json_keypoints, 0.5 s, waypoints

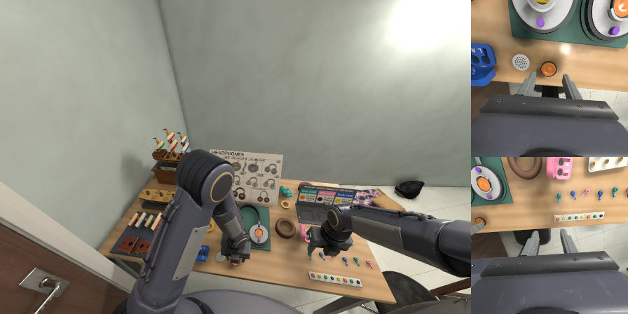R 318 -255 197, 0 0 -100, 0 -100 0, 44. L 305 39 55, 0 1 -100, 0 -100 -1, 54. Base. Camera 57 9 809, 77 10 -63, 12 -99 0
{"right": {"points": [317.2, -255.1, 317.0, 317.5, -223.2, 197.0, 317.7, -286.8, 197.0]}, "left": {"points": [305.6, 38.4, 175.1, 304.9, 2.3, 54.9, 305.1, 75.9, 55.3]}, "base": [0.0, 0.0, 0.000]}

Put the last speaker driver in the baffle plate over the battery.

{"right": {"points": [317.6, -255.7, 318.2, 317.6, -223.8, 198.2, 317.8, -287.4, 198.1]}, "left": {"points": [307.1, 41.7, 136.6, 307.2, 5.4, 16.5, 308.1, 79.0, 16.7]}, "base": [-0.1, 0.0, 0.000]}
